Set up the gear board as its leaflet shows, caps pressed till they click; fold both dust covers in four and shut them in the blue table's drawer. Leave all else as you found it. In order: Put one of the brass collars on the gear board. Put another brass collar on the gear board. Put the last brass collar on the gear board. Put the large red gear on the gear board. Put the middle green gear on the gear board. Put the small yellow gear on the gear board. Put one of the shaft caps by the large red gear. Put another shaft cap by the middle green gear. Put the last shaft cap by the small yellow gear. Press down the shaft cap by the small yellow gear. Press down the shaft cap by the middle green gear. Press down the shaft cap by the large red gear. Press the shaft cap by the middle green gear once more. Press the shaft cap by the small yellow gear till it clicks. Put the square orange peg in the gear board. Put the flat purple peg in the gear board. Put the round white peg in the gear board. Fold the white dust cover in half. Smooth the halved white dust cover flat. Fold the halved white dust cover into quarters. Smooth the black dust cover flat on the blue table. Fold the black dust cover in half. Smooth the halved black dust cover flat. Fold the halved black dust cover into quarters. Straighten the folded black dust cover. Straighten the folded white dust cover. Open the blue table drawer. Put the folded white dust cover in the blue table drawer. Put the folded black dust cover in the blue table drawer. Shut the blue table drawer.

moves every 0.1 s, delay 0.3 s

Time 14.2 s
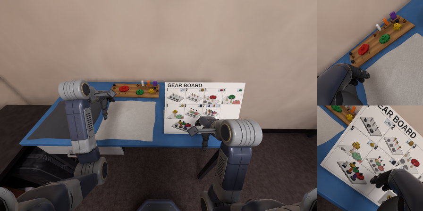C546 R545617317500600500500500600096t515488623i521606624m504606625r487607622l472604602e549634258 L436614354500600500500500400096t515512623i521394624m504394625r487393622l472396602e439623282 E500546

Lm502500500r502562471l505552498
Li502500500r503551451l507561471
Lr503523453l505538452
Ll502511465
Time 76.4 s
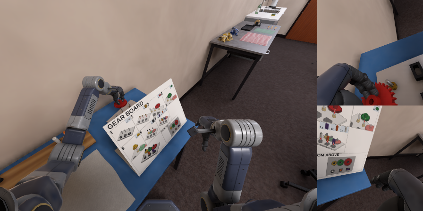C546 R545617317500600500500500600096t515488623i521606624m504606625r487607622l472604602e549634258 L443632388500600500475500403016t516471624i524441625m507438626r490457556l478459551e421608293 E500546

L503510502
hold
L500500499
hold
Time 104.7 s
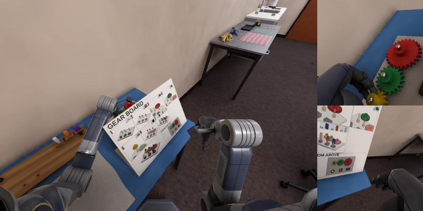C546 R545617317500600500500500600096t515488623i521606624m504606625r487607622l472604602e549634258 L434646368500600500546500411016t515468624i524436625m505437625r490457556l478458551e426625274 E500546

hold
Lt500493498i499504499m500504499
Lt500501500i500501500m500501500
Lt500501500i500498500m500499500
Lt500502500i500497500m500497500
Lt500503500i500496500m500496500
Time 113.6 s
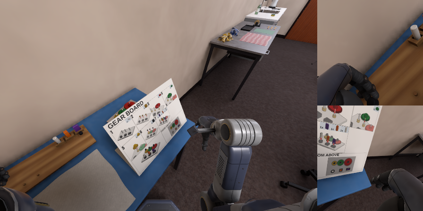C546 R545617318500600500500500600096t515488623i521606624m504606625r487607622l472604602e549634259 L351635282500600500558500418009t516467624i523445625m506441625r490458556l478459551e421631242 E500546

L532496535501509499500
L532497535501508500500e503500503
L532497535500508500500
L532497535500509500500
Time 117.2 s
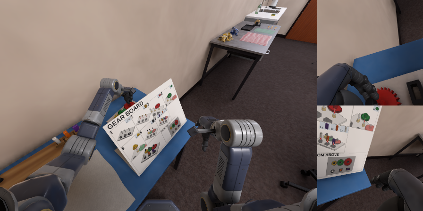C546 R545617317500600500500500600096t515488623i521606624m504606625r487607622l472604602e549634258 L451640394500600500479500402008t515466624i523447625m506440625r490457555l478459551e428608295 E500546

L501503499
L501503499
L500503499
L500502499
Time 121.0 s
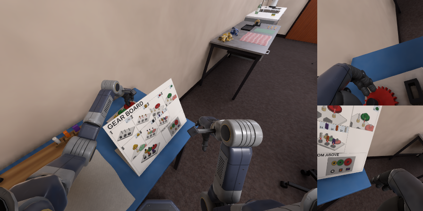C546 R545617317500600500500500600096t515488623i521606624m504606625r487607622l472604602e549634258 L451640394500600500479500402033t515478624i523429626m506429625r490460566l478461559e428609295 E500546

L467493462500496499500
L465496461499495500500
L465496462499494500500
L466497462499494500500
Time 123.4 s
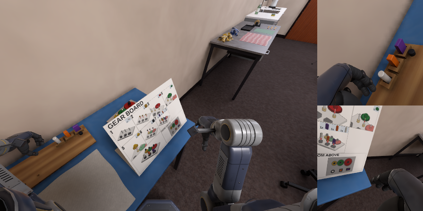C546 R545617317500600500500500600096t515488623i521606624m504606625r487607622l472604602e549634258 L357634307500600501530501405033t515478624i523429626m506429625r490460566l479461560e414628247 E500546

L459502472500495501500
L460503471500495501500
L462506471500496500500
L470516475500497500500
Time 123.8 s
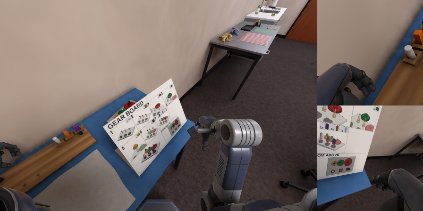C546 R545617317500600500500500600096t515488623i521606624m504606625r487607622l472604602e550634258 L338635295501600501538501408033t515478624i523429626m506429625r490460566l479461560e406623244 E500546

L481525480
L491524488
L497517494
L500508498
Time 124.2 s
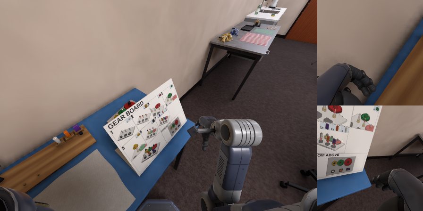C546 R546617317500600500500500600096t515488623i521606624m504606625r487607622l472604602e550634258 L325643284501600501542500409033t515478624i523429626m506429625r490460566l479461560e401620242 E500546

hold
hold
L501499499
L501500499
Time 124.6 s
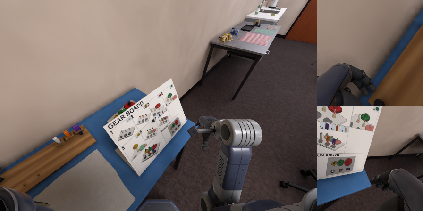C546 R546617318500600500500500600096t515488623i521606624m504606625r487607622l472604602e550634258 L323647283501600501542500409033t515478624i523429626m506429625r490460566l479461560e402620241 E500546

L501505499500500501500
L501510499499500501500
L501512499
L500511499
L500506499
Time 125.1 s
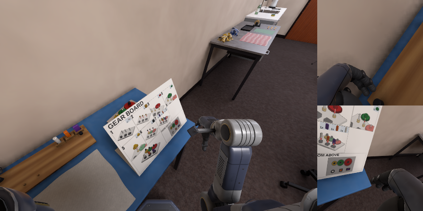C546 R546617317500600500500500600096t515488623i521606624m504606625r487607622l472604602e550634258 L323650283500600500542500409033t515478624i523429626m506429625r490460566l479461560e403621242 E500546

L501501499
hold
hold
Lt500496500i501506499m500504500
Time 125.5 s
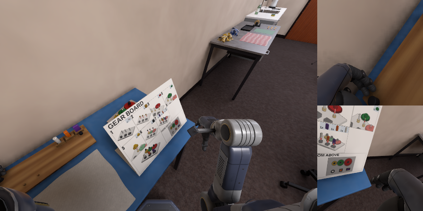C546 R546617317500600500500500600096t515488623i521606624m504606625r487607622l472604602e550634258 L323653283500600500542500409033t515478624i523429626m506429625r490460566l479461560e403621242 E500546

hold
Lt500496500i500505500m500504500
Lt500496500i500504500m500504500
Li500504500m500504500
Lt500496500i500504500m500504500
Lt500496500i500504500m500504500
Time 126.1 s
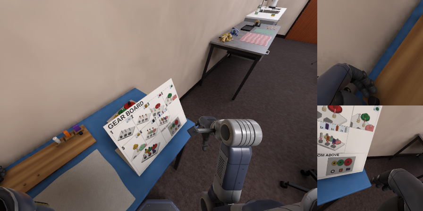C546 R546617317500600500500500600096t515488623i521606624m504606625r487607622l472604602e550634258 L323653283500600500542500409024t515473624i524435625m506434625r490460566l479461560e403622242 E500546

Lt500496500i500504500m500504500
Lt500496500i500505500m500504500
Lt500498500i499500500m500501500
Lt500493498i499502499m500502499r500500499l500500499
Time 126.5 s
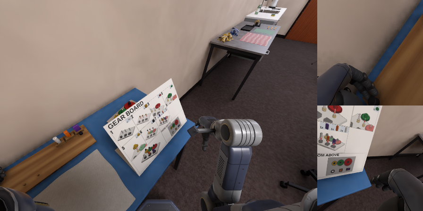C546 R546617317500600500500500600096t515488623i521606624m504606625r487607622l472604602e550634258 L323653283500600500542500409014t515469624i524440625m506439625r490460566l479461560e403621242 E500546

Lt501488496i499504498m500504498r500500497l500500497
Lt501487496i499506498m500505497l501500497
Lt501488496i499507498m500507497r500500497
Lr500500497l501499497
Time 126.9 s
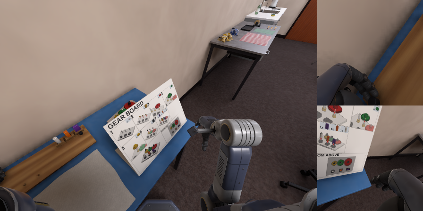C546 R546617317500600500500500600096t515488623i521606624m504606625r487607622l472604602e550634258 L323653283500600500542500409012t515468624i524441625m506439625r490460565l479461559e403621242 E500546

Lr500500497
Lr500500497l500500498
L501496499r500499497l500500498
L501489499
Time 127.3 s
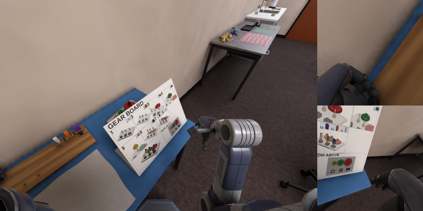C546 R546617317500600500500500600096t515488623i521606624m504606625r487607622l472604602e550634258 L323653283500600500542500409011t515467624i524442625m506440625r490460561l479460555e403621242 E500546

L502478498
L506467498r500499498l500499499
L516465501
L530473507500501500500
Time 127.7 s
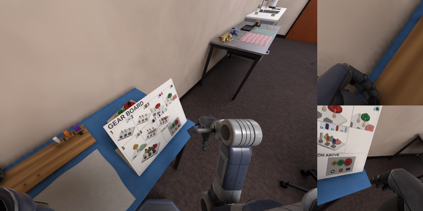C546 R546617317500600500500500600096t515488623i521606624m504606625r487607622l472604602e550634258 L323650283500600500542500409011t515467624i524442625m506440625r490459558l479460553e403621242 E500546

L539483514500502500500r499499499l500499499e517513500
L542489519500502500500e519513501
L543493521500502499500
L542495522500503499500
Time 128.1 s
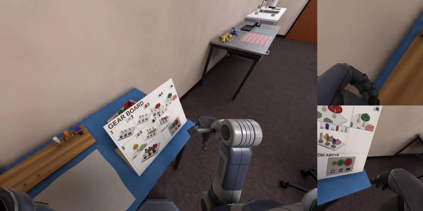C546 R546617318500600500500500600096t515488623i521606624m504606625r487607622l472604602e550634258 L332638285499600500542500409011t515467624i524442625m506440625r490459557l479459552e406624242 E500546

L541496523500503499500
L540496524500503500500
L540496525501503500500
L539497526501503499500
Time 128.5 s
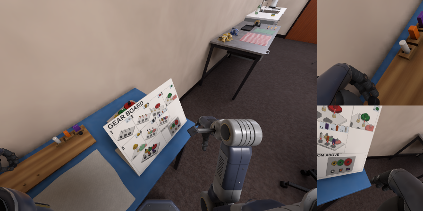C546 R545617317500600500500500600096t515488623i521606624m504606625r487607622l472604602e549634258 L350635294499600500539500408011t515467624i524442625m506440625r490458556l478458551e415628244 E500546

L538497527500503499500
L537498528500503500500
L536498530500504500500
L534498532500504500500
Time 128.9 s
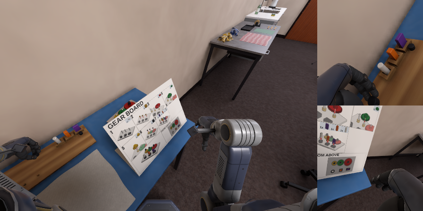C546 R545617317500600500500500600096t515488623i521606624m504606625r487607622l472604602e549634258 L367633306500600500534500406011t515467624i524442625m506440625r490458556l478458551e421631246 E500546

L533498533500505500500
L533498533501506499500e496497508
L532498533501507499500
L532498534500507500500
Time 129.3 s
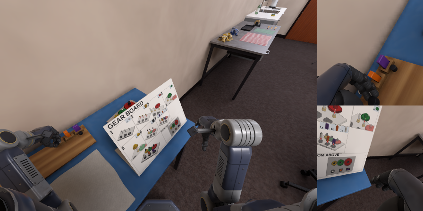C546 R545617317500600500500500600096t515488623i521606624m504606625r487607622l472604602e549634258 L382633320499600500529500404011t515467624i524442625m506440625r490458556l478458551e423631250 E500546

L532499534500507500500
L532499534501507500500
L532499534501507500500
L532498533501506500500
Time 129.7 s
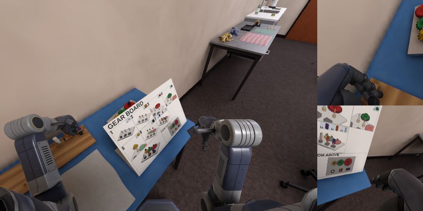C546 R545617317500600500500500600096t515488623i521606624m504606625r487607622l472604602e549634258 L396633335500600499519499402011t515467624i524442625m506440625r490458556l478458551e420629255 E500546

L533499533501505500500
L533499533501504500500
L534500531500503500500
L535501530500502500500
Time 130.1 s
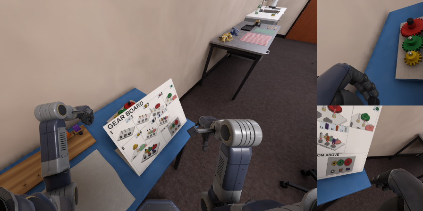C546 R545617317500600500500500600096t515488623i521606624m504606625r487607622l472604602e549634258 L410632351500600500509500400011t515467624i524442625m506440625r490458556l478458551e419626264 E500546

L535502530501502500500
L535502529e504489523
L534505529
L531509528
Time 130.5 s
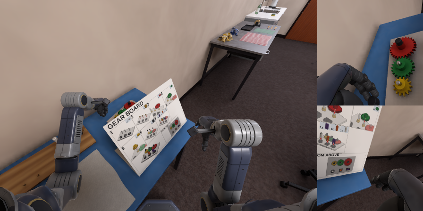C546 R545617317500600500500500600096t515488623i521606624m504606625r487607622l472604602e549634258 L425633365500600499505499400011t515467624i524442625m506440625r490458556l478458551e420622275 E500546

L524512521
L512513510
L503510502
hold
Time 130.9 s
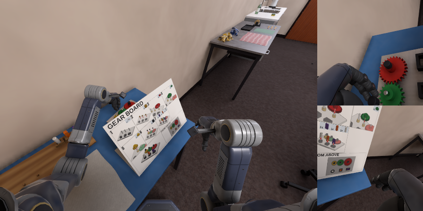C546 R545617317500600500500500600096t515488623i521606624m504606625r487607622l472604602e549634258 L439636378500600500504500400011t515467624i524442625m506440625r490458556l478458551e423617283 E500546

hold
hold
hold
L501500499
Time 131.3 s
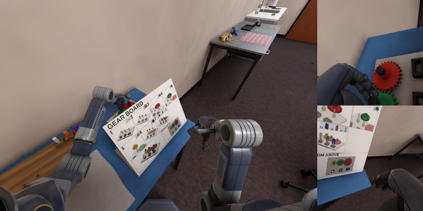C546 R545617317500600500500500600096t515488623i521606624m504606625r487607622l472604602e549634258 L441640380500600500504500400011t515467624i524442625m506440625r490458556l478458551e424618283 E500546

L501501499500501500500
L501502498
L500502498
L500503499
L500504499
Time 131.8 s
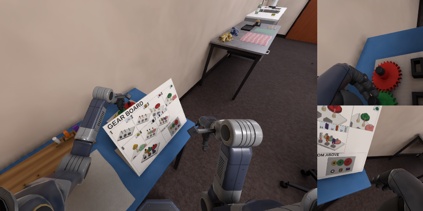C546 R545617317500600500500500600096t515488623i521606624m504606625r487607622l472604602e549634258 L441641379500600500503500400011t515467624i524442625m506440625r490458556l478458551e424618283 E500546

L500503499
L500503499
hold
L500501499
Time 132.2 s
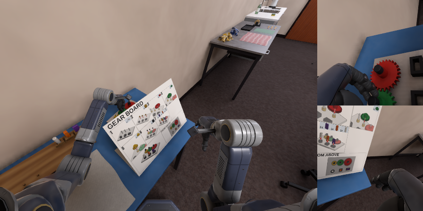C546 R545617317500600500500500600096t515488623i521606624m504606625r487607622l472604602e549634258 L441642379500600500503500400011t515467624i524442625m506440625r490458556l478458551e424619282 E500546

hold
hold
L500501499t501491498i499505498m500505498r500499500
Lt500497499i500502499m500502499
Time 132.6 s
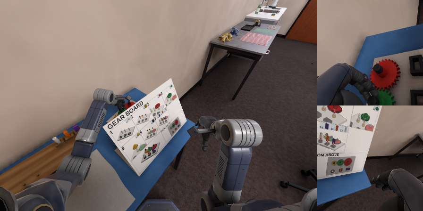C546 R545617317500600500500500600096t515488623i521606624m504606625r487607622l472604602e549634258 L441643380500600500503500400011t515467624i524442625m506440625r490458556l478458551e424619282 E500546

Lt500501500i500499500m500499500r500501500
Lt500502500i500497500m500498500r500501500
Lt500503500i500496500m500496500
Lt500504500i500496500m500496500
Lt500504500i500493500m500495500r500500503l500502504
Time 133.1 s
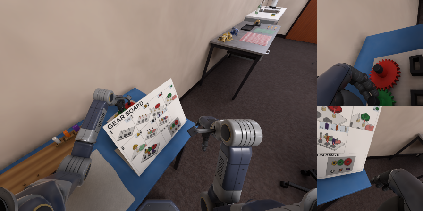C546 R545617317500600500500500600096t515488623i521606624m504606625r487607622l472604602e549634258 L441643379500600500503500400014t515469624i524441625m507439625r490458556l478458551e424619282 E500546

Lt500502500r500501504l500501503
Lr500501507l501501506
Ll501501504
Lr500500504l501501504
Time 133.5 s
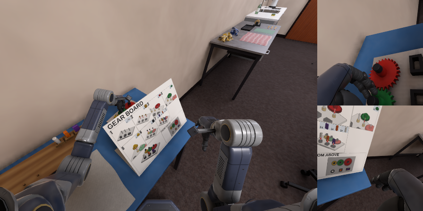C546 R545617317500600500500500600096t515488623i521606624m504606625r487607622l472604602e549634258 L441643379500600500503500400024t515473624i524435625m507434625r490459558l478460553e424619282 E500546

Lr500500502l500500502
Lr500500502
Ll500500501
hold
